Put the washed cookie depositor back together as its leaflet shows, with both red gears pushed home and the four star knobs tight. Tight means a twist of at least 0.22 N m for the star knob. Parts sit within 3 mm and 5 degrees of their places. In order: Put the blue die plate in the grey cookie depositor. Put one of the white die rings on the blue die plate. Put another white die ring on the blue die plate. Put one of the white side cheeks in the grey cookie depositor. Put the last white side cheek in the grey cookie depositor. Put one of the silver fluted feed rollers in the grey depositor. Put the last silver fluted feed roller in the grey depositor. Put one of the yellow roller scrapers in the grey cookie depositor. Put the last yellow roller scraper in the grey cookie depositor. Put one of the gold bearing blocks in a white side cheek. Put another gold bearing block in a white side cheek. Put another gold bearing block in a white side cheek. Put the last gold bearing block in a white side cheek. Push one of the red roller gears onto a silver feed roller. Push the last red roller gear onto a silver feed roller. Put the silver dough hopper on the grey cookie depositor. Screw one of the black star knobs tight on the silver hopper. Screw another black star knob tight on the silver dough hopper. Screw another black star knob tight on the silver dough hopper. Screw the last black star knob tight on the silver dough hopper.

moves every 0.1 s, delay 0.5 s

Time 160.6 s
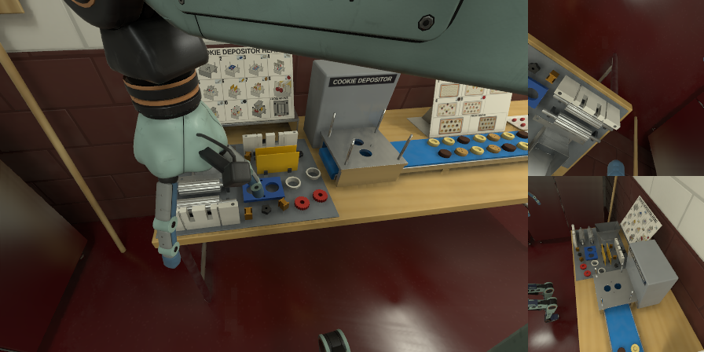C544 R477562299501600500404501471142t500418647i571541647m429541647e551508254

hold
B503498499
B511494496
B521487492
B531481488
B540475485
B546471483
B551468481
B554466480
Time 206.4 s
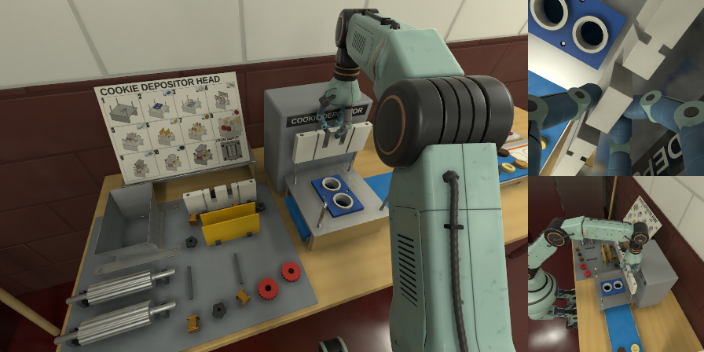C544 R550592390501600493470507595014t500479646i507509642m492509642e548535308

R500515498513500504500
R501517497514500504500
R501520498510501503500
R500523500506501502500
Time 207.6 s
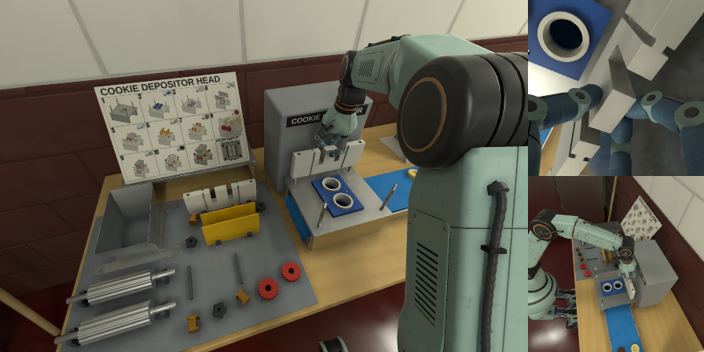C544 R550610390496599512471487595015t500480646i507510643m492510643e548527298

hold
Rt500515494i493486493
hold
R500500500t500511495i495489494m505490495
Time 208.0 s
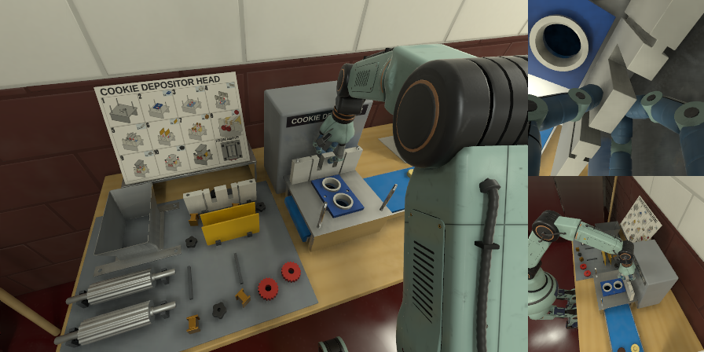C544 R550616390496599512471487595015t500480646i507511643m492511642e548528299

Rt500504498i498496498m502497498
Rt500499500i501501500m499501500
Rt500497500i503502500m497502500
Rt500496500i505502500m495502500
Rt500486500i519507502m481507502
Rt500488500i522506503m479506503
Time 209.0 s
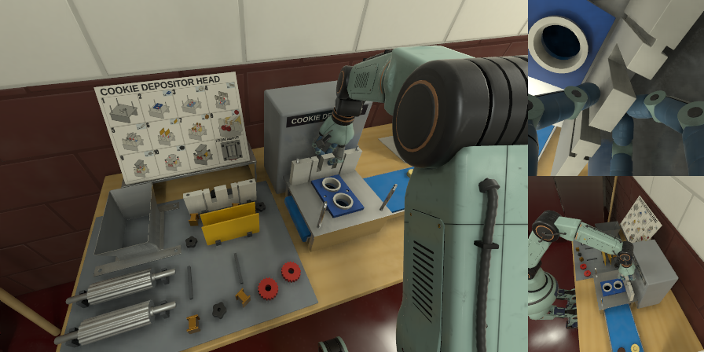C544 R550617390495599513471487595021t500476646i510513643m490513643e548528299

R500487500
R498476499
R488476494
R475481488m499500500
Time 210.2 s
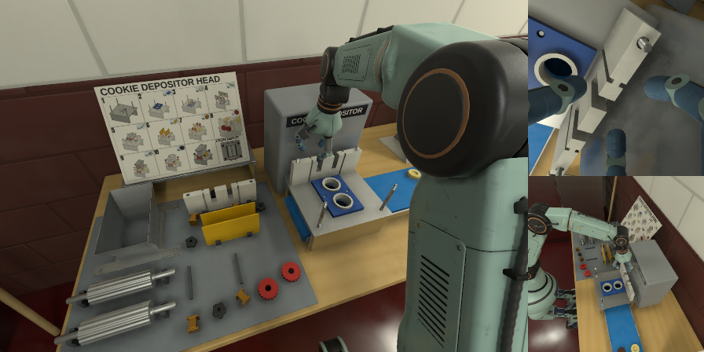C544 R534604382496599513471486595054t500465647i530518647m470518646e543521290

R442528503496500500500
R443530507496500499500
R446530510497500499500
R451528511497500500500
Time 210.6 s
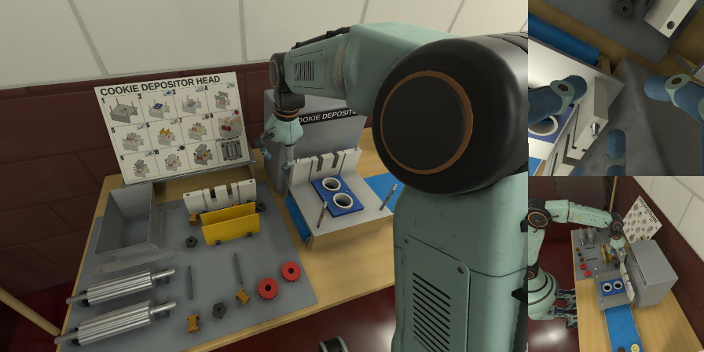C544 R508606373498600510470490595054t500465647i530518647m470518646e535521288

R460523511
R469519510498500501500
R483517506
R493516503500500500500
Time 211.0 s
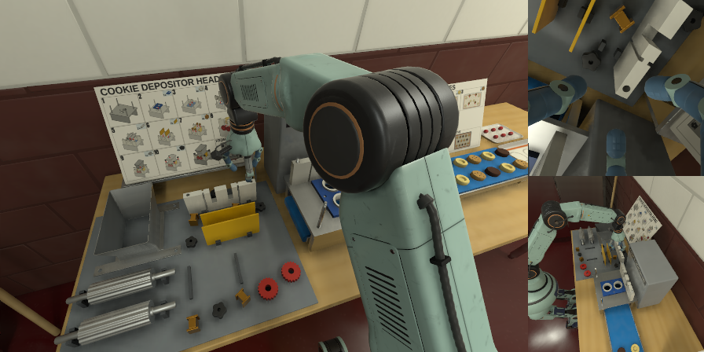C544 R482617374500600504470497595054t500465647i530518647m469518646e523532298

R499509501
hold
hold
hold
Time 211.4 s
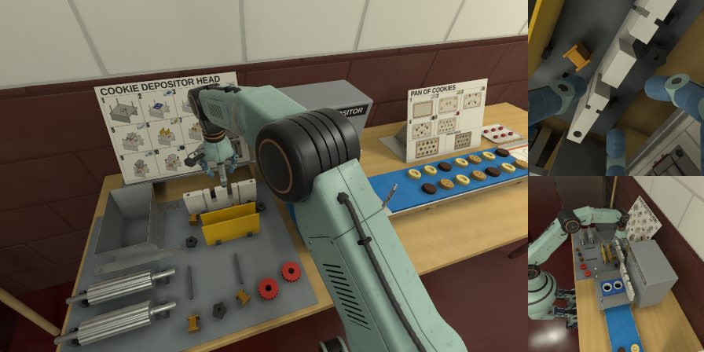C544 R465627378501600499471501596054t500465647i530518647m469518646e511547307

R500503499
R500505497
R500506496
R501507497
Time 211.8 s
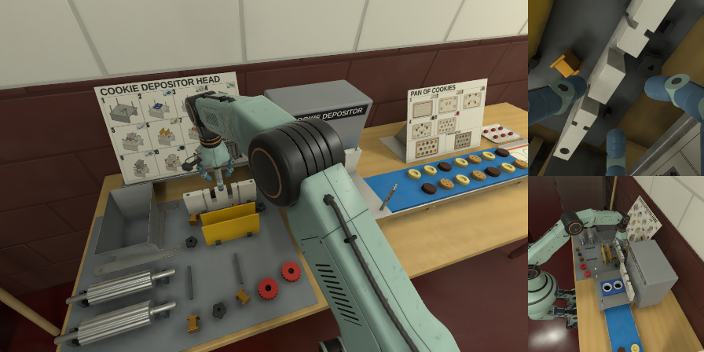C544 R463632378501600499470501596054t500465647i530518647m469518646e509550308

R501512498
R500516499
R500514500
R500511500
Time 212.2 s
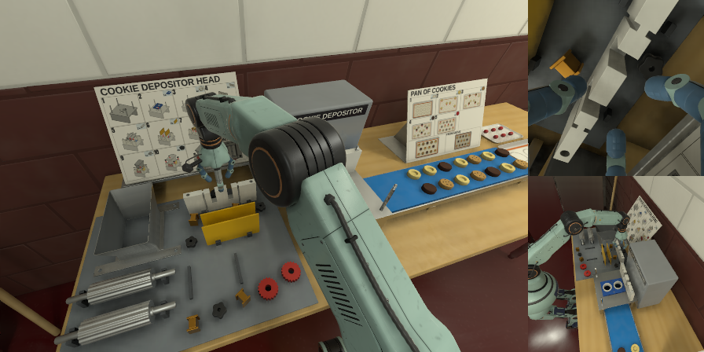C544 R463633378501600499471501596054t500465647i530518647m469518646e510550308

R500506500
hold
hold
Rt500507500i495497500m504497500
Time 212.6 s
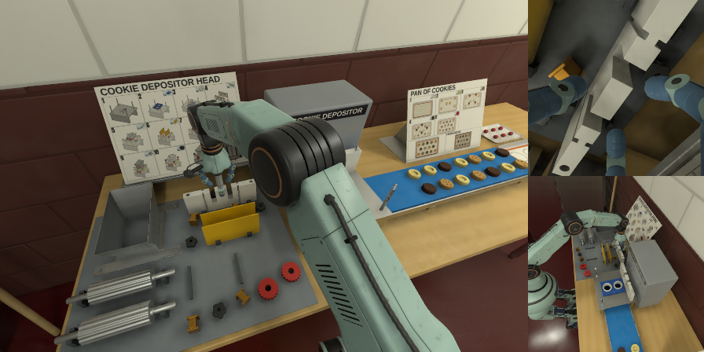C544 R463638377501600499471501596054t500465647i530518647m469518646e509550308

Rt500513500i490494500m510494500
Rt500513500i490494500
Rt500513500i490493500m510494500
Rt500506500i490494500m510494500
Rt500503498i497497498m503498499
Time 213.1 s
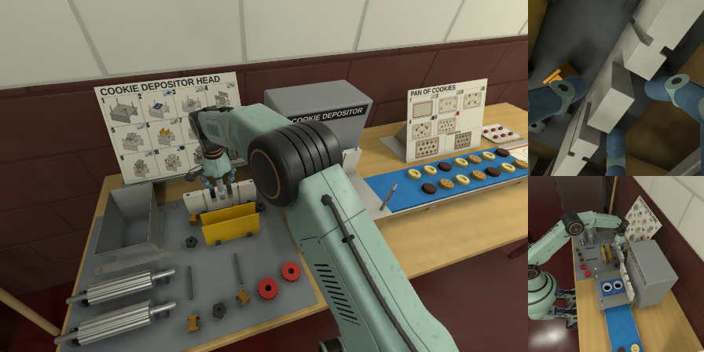C544 R463641377501600499471501596054t500465647i530518647m469518646e509551309

Rt500509495i490493494m509495495
Rt500516491i485489489m514491490
Rt500517492i485489490m515490491
Rt500519492i487488492m511489493
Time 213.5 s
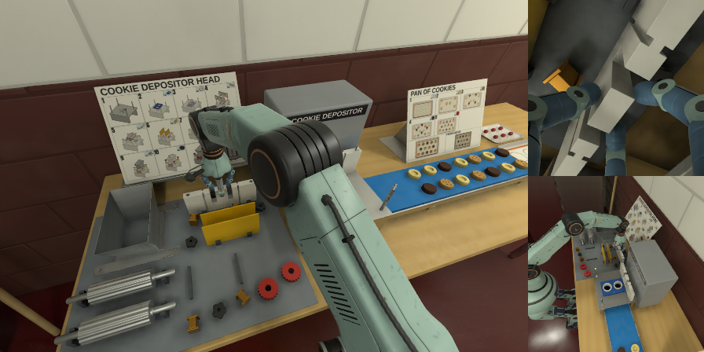C544 R463641377501600499470501596030t500478647i520512647m479512646e509551309

Rt500519491i491488494m507489495
Rt500518492i492487494m506488495
Ri493487494
hold
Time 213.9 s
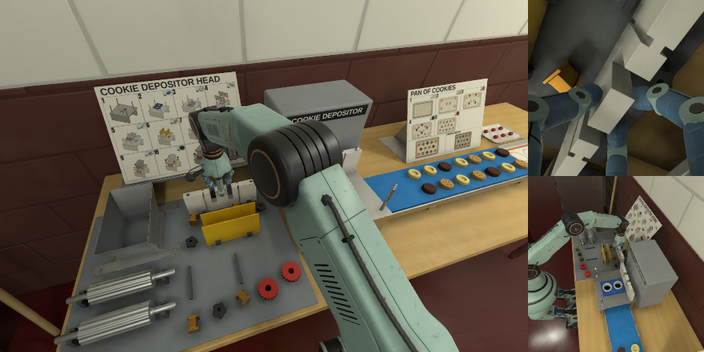C544 R463641377501600499471501596021t500479646i514511645m486511644e509551309

Ri494486494m505487495
hold
R500498501
Rt500519491i495486494m504487495
R500499500
Rm503487495
hold
R500497500t500520490i496485495m502487496
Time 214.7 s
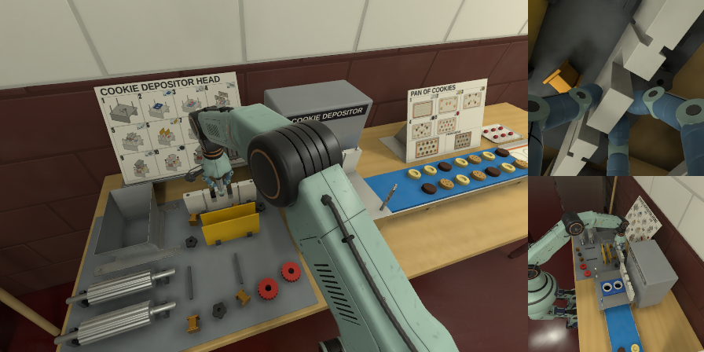C544 R463641377501600499470501596017t500479647i511510644m488509643e509551309

R500493500
R500484500
R500475500i497485495m501486496
R505469498
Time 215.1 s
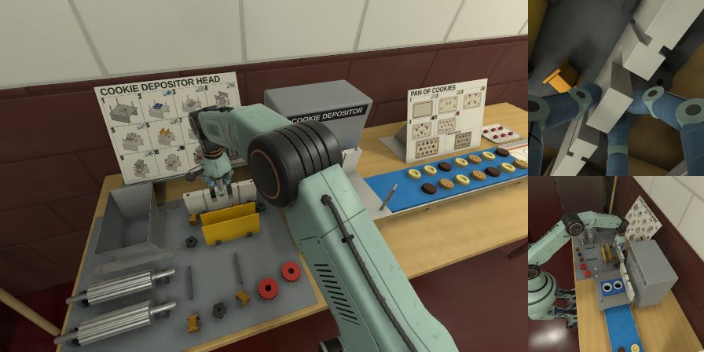C544 R463641377501600499470501596018t500479647i511509644m488509644e509551309

R513470494
R524472488
R535470482
R543467479
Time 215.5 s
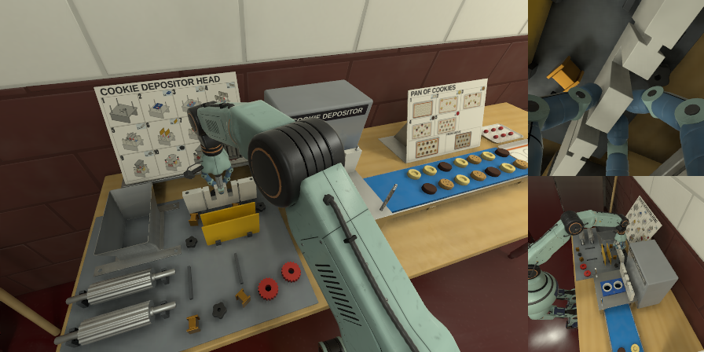C544 R463636377501600499470501596018t500479647i511509644m488509644e509550308

R548466479
R550467480
R552468481
R554469482
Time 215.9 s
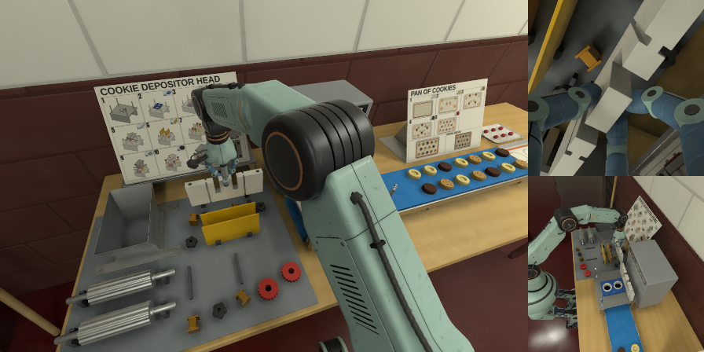C544 R470624373500600500471500596018t500478647i511509644m487508644e514541303

R555470483
R555473485
R557475487499500499500
R558477488t500522489i498485495m501488497
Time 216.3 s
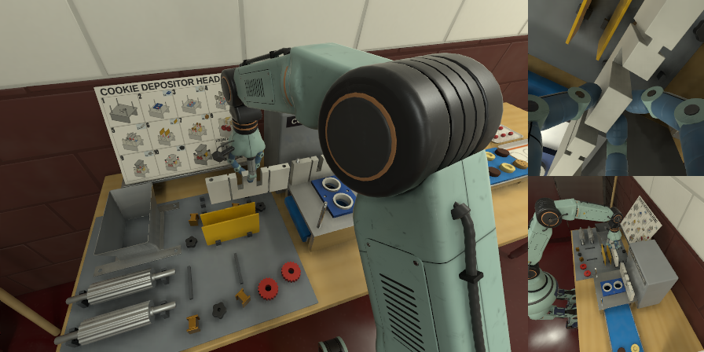C544 R491610365500600500470500596018t500478647i511509644m487508644e527525291

R559478488
R558480488499500499500
R558481488
R554483489
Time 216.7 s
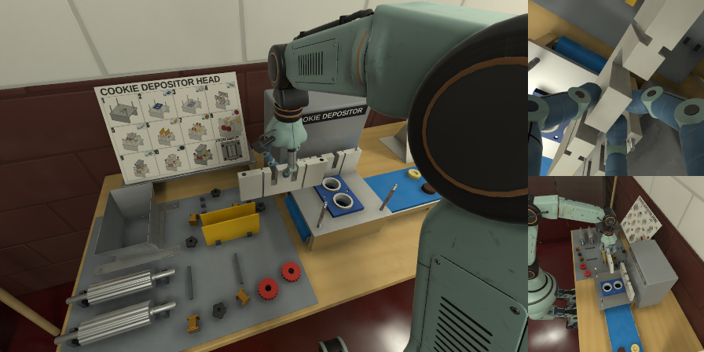C544 R515598358500600500470500596018t500478647i511509644m487508644e539516278

R548486490
R540489491
R531493493
R520500495
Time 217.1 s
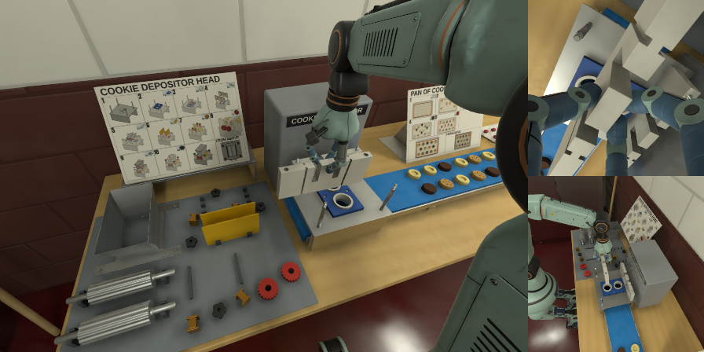C544 R540589352499600499470501596018t500478647i511509644m487508644e544511268

R509509498
R501510500
hold
hold
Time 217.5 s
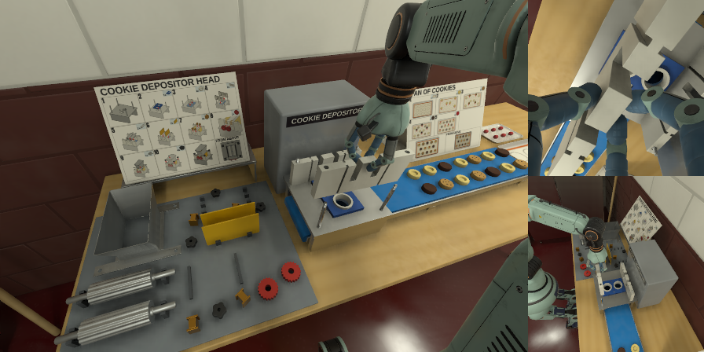C544 R559584348499600499471501596018t500478647i511509644m487508644e546510263

hold
R500501501499499499500
R500502502498498499500
R500502501
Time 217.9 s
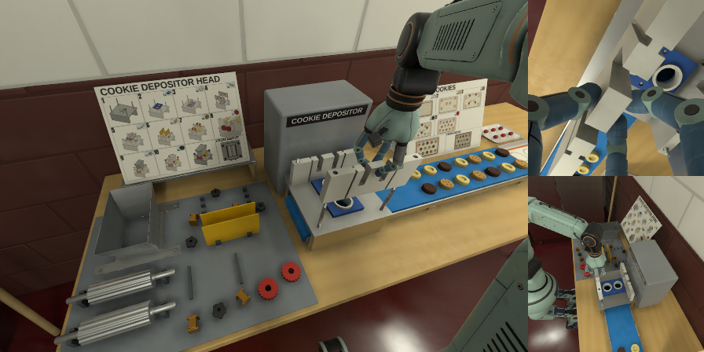C544 R562587347500600499471501596018t500478647i511509644m487508644e546510263

R500503500
R500503499
R500503500i499486495
R500504500
R500505500
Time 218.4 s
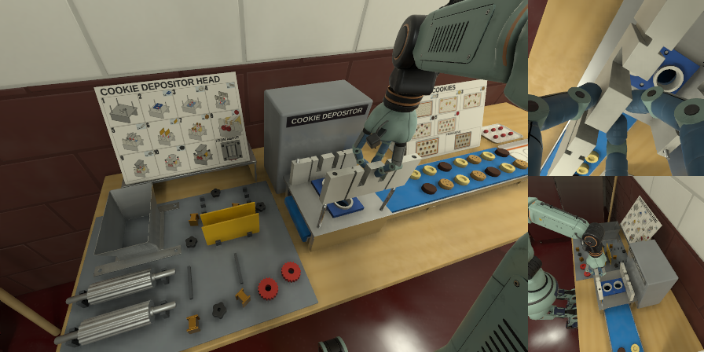C544 R562588347501600497469503595018t500478647i511509644m487508644e547510264

R500505500
R500505500
hold
hold
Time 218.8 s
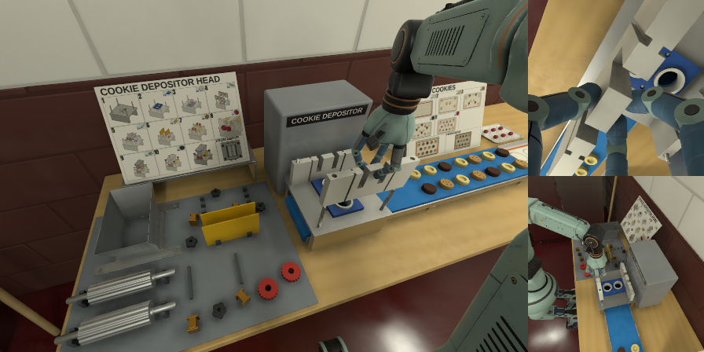C544 R562589347501600497469503595018t500478647i511509644m487508644e547510265

hold
R500503500
R500508500
R500513500
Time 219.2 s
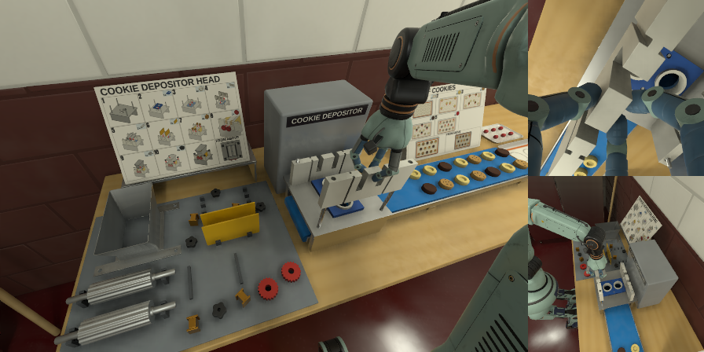C544 R562592347501600497469503595018t500478647i511509644m487508644e547511265

R500516499
R500520499
R500523500
R500524500
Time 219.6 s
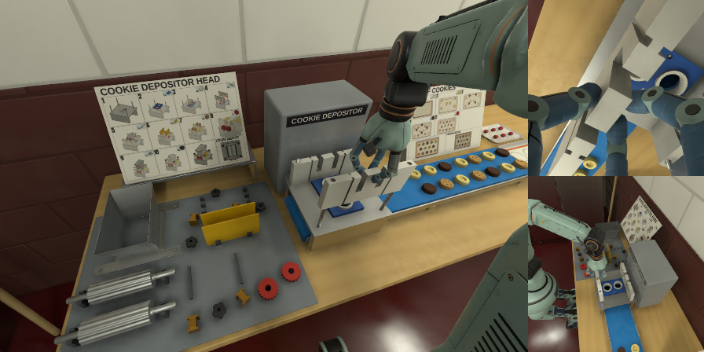C544 R562594347501600497469503595018t500478647i511509644m487508644e547511266

R500523500
R500521500
R500519499
R500514499
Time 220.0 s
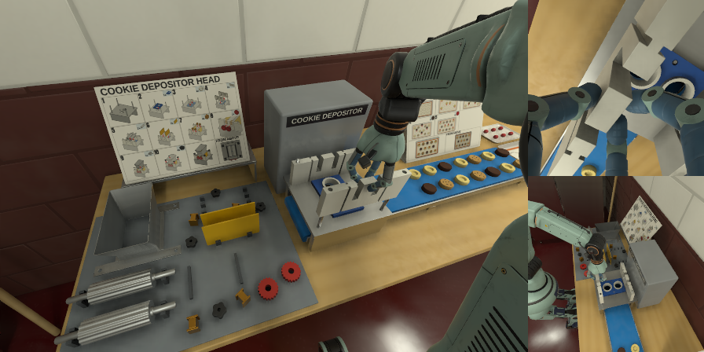C544 R562602347501600497469503595018t500478647i511509644m487508644e547511267

R499510499
R500507500
R500504500
hold
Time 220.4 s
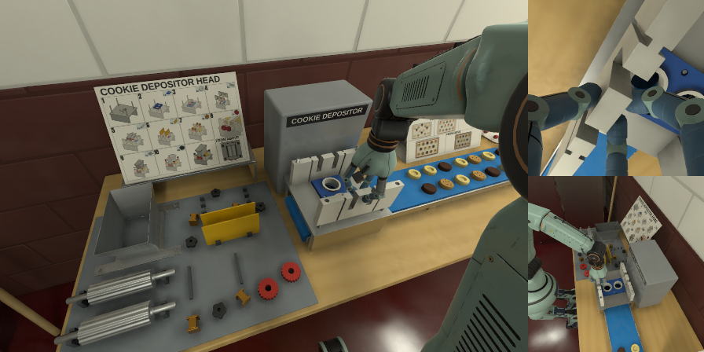C544 R563612347501600497469503595018t500478647i511509644m487508644e548512271

R500500499
hold
hold
R500501500t500511495i498495498m502495498
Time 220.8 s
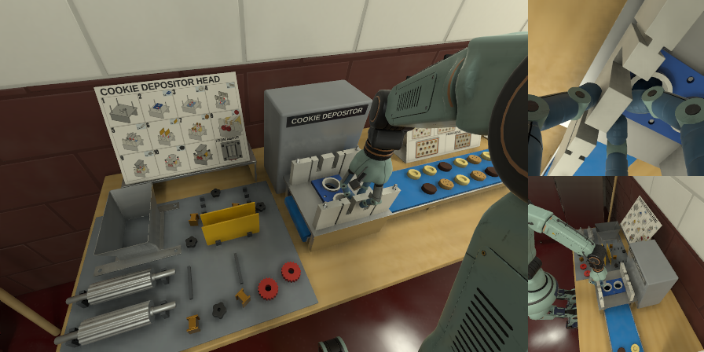C544 R562617347501600497469503595018t500478647i511509644m487508644e548513273

Rt500501500i499500500m501500500
Rt500498500i502501500m498501500
Rt500496500i504501500m496501500
Rt500490499i512505501m488505501
Rt500477499i527512502m474513502
Rt500471499i534517501m468517501
Rt500479500i525513501m476513501
Ri513507500m487507500
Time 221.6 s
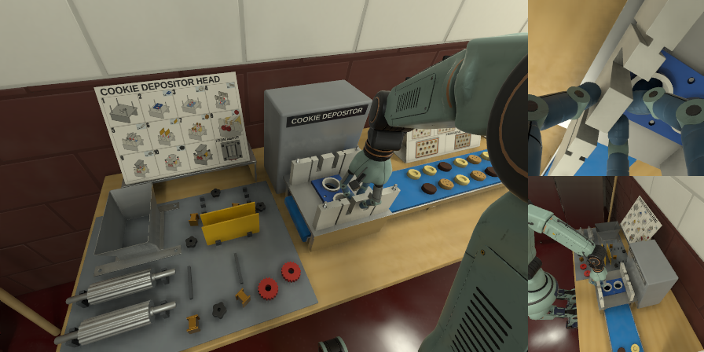C544 R562617347501600497469503595020t500477647i511510644m488510644e548513274

Rt500498500
hold
hold
R500493500
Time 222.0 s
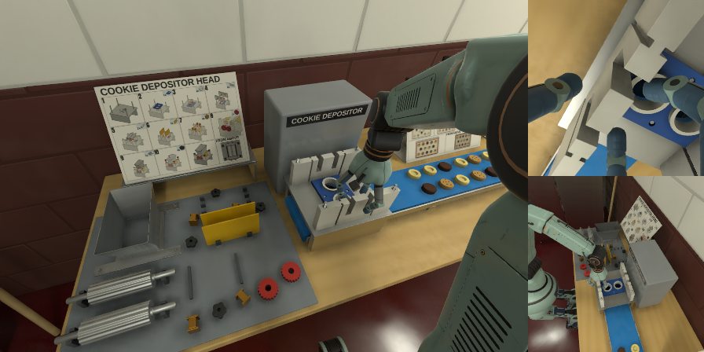C544 R562617347501600497469503595066t500456647i534520646m466520646e548513274

R500481500
R493478498
R482485496
R467494492
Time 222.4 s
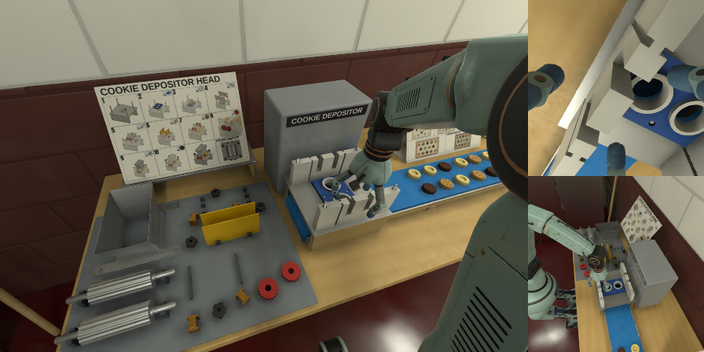C544 R562617347501600497469503595091t500446647i546527646m454527646e548513274

R453499488500500500500
R444501485
R440502483
R438504481
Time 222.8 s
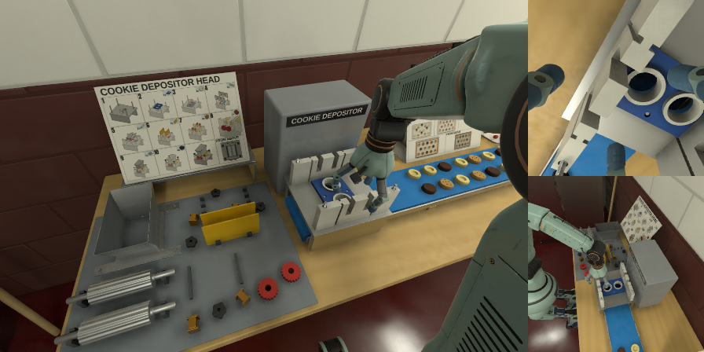C544 R560610347501600497469503595091t500446647i546527646m453527646e547512271

R438506480
R438507479
R438508478500500502500
R439509477
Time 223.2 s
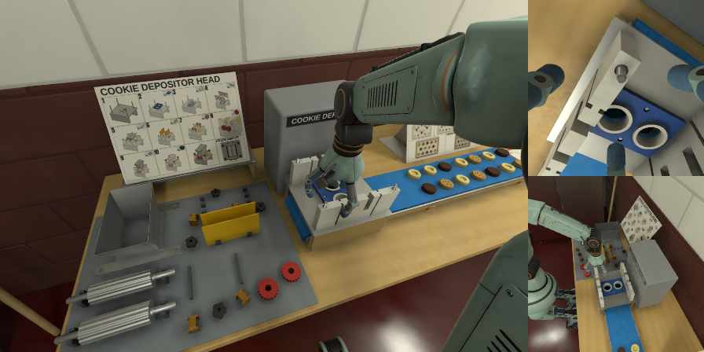C544 R540610341502600497469503595091t500446647i546527646m453527646e545511265

R440510477
R440511476500501501500
R441512475
R440514473
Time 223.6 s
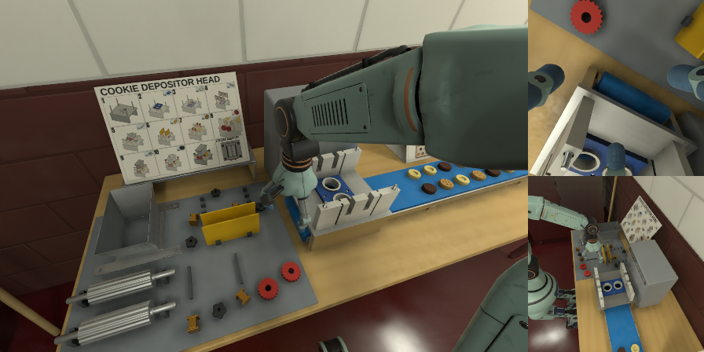C544 R513612332503600498469503595091t500446647i546527646m453527646e543510263

R442515474500500502500
R443515474
R442516473
R442517473
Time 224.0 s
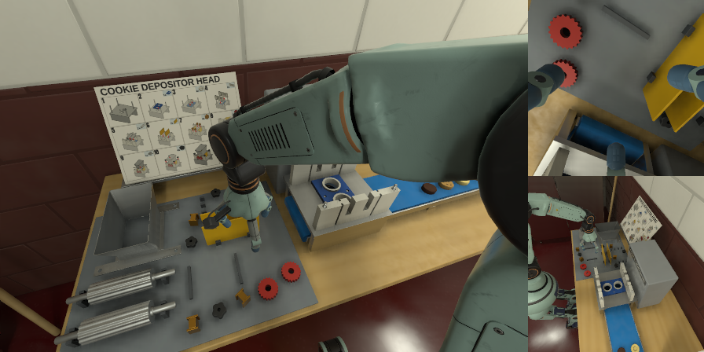C544 R487617322503600499470502595091t500446647i546527646m453527646e538512266

R442518473
R442518473
R442518473
R445518475
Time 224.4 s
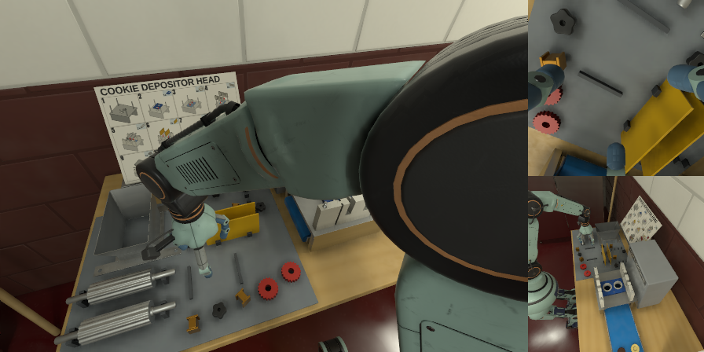C544 R462623311502600499470501595091t500446647i546527646m453527646e526515271

R449518476
R455517479
R463515484501501501500
R474514490
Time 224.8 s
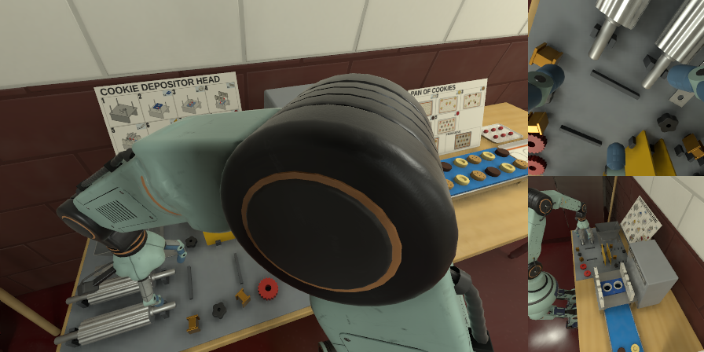C544 R438630299502600499470501595091t500446647i546527646m453527646e509523273

R487515495500500501500
R496512499
R499506500
R500502500
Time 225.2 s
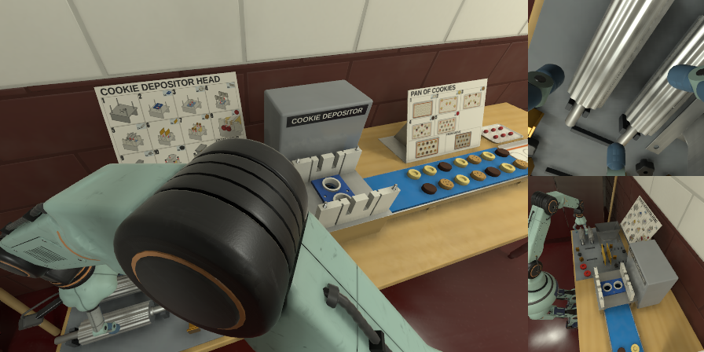C544 R417637289502600500470501595091t500446647i546527646m453527646e492534271

hold
hold
hold
hold
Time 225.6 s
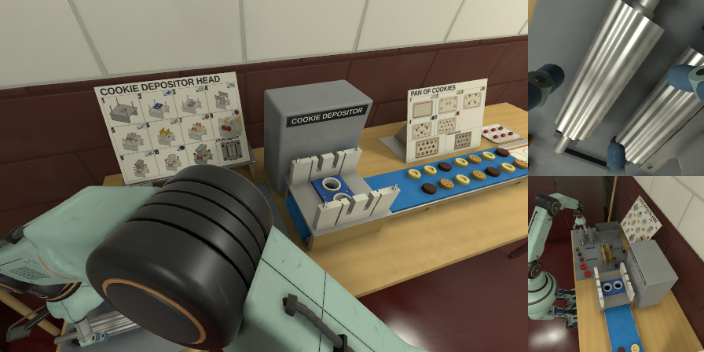C544 R412643287502600500470500595091t500446647i546527646m453527646e486540270

hold
R500501500
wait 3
R502503500
R503506499
R504507499
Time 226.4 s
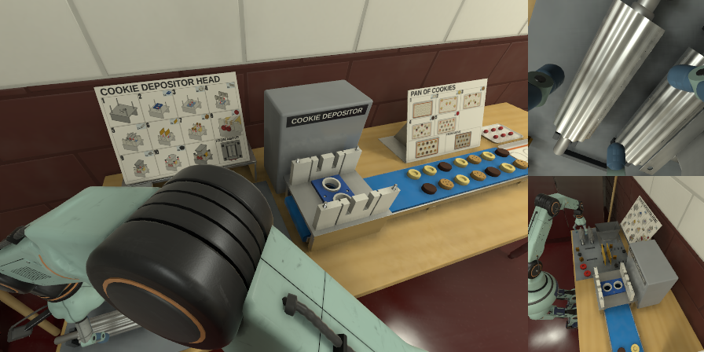C544 R412643287502600500470500595091t500446647i546527646m453527646e486540271

R504508499
R502515500500500501500
R500521500
R500520500
R501515500
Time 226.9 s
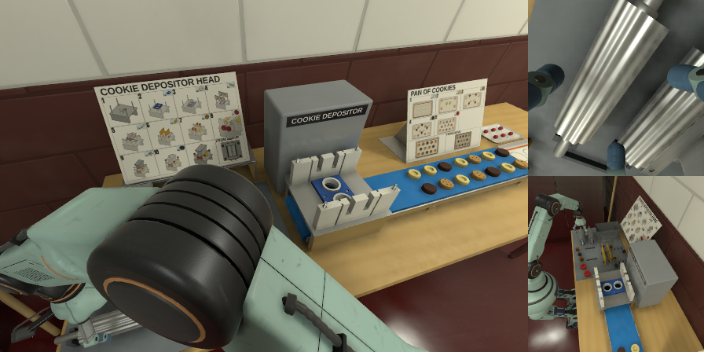C544 R412644287502600500470500595091t500446647i546527646m453527646e486540271

R501509500
hold
hold
hold
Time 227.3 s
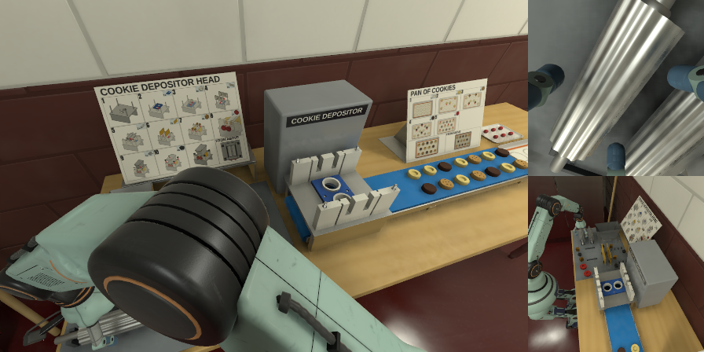C544 R413651287501600500470500595091t500446647i546527646m453527646e485541271

Rt500521500i485491501m515491501
Rt500521501i486491501
Rt500521501i486491501m514491501
Rt500520499i486491499m514492499
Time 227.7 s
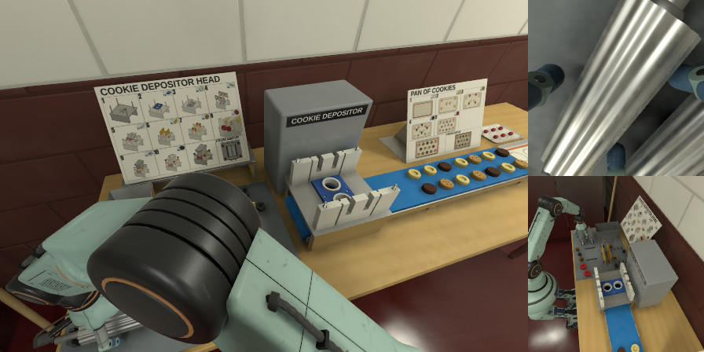C544 R414655287501600500470500595091t500446647i546527646m453527646e483543272

Rt500522498i485490498m515490498
Rt500523496i488490498m512489498
Ri494489499m506489499
Rt500521495i501490499m500490499
Ri503490500m498490500
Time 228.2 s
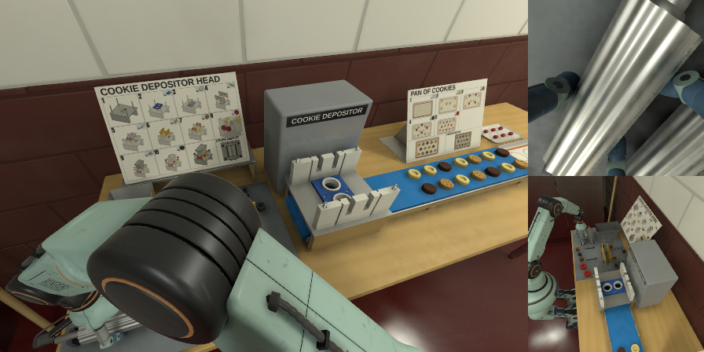C544 R414655287501600500470500595065t500460649i535522648m465521648e483543272

Ri504490500m496490500
hold
R499500501
hold
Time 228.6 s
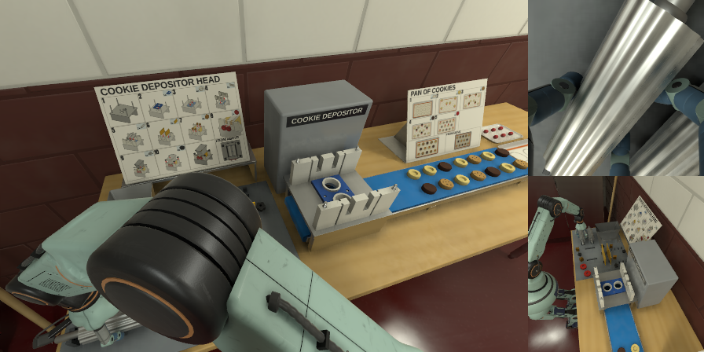C544 R414655287501600500470500595056t500462651i528521648m472521648e483543272

R499498500
R500495499
R500490500
R500484500
R500477500
R501470501500501500500
R510471505499505500500
R522477511499509501500
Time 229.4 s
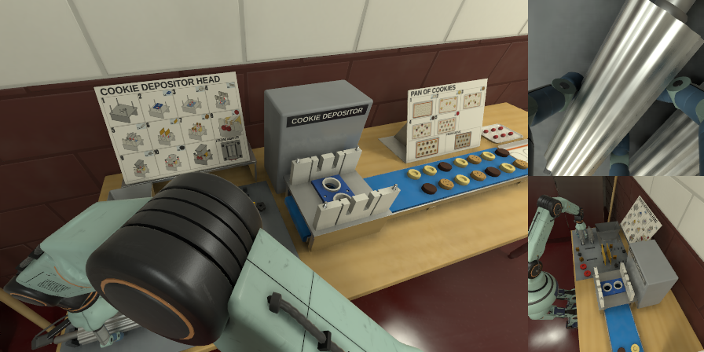C544 R414654286501600500470500595057t500463651i530522649m471521649e484543272

R536480518499512501500
R546478523499513501500
R551477526499513501500
R553476527499514500500
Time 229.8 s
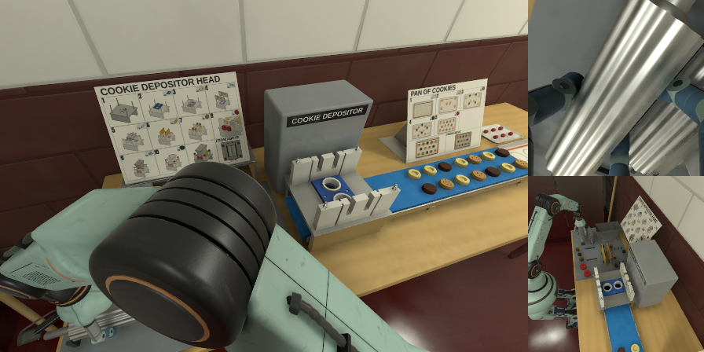C544 R414644287500600500472500596057t500463651i530522649m471522649e487539271

R553476528499514500500
R553476528500514500500
R553477528500514500500
R554477528499514500500
